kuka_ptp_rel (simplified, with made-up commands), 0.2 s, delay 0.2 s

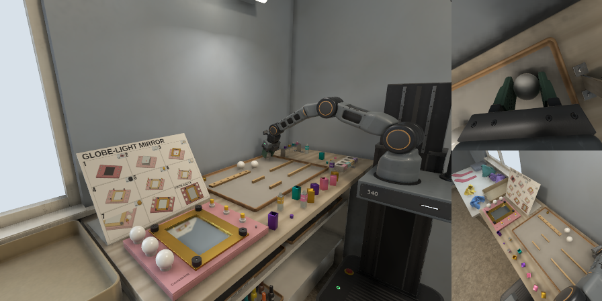R joints 95 64 55 -7 35 16, -12 -684 40, -11 -42 -90, -96 27 -1, 42. Torso joints 498. Base. Camera 1179 164 450, -68 -69 -25, -71 70 -3

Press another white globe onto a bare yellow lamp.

PTP_REL {A1 -0.01, A2 -2.94, A3 -0.54, A4 0.47, A5 3.47, A6 -0.61}
GRIP(32.2)
